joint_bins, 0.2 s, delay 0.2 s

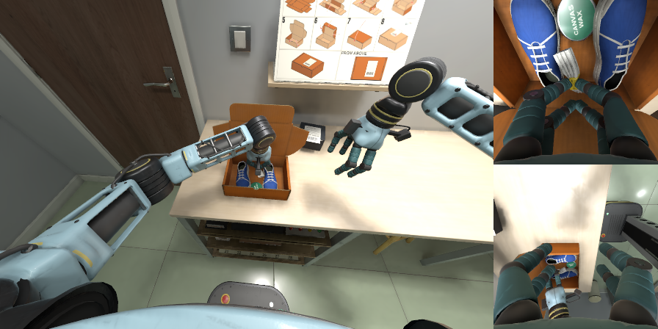R joints 89 60 -74 105 100 -97 -133, 460 -230 230, 0 17 -99, -100 0 0, 66, tips 19 -41 131, 19 41 131, -19 41 131, -19 -40 131. L joints 65 10 -70 78 45 -89 -28, 565 0 82, 34 0 -94, -1 100 -1, 2, tips 18 6 131, 19 -12 132, -19 -5 132, -19 6 131. Torso joints 679. Base. Camera 131 6 575, 64 6 -76, 9 -100 0

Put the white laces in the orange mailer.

128 128 128 128 128 128 128 150 128 128 128 128 128 128 128 128 128 128 128 128 126 128 127 127 127 130 128 0 128 128 128 128 128 128 128 128 128 128 128 128 128 128 128 128
